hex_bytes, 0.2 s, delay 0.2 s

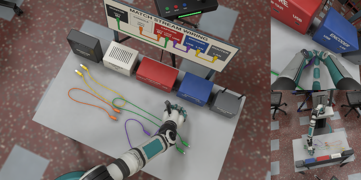R 202 1359 333, 32 65 69, 74 28 -61, 10, tips 0 -9 147, 5 1 145, 8 13 146, -6 14 145, -13 -7 146. Base. Camera 1403, 0 95 30, 100 0 0

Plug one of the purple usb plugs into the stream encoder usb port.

7F88018047FE7FD7F3FFF800800800800800800800800800800800800800800800800800800
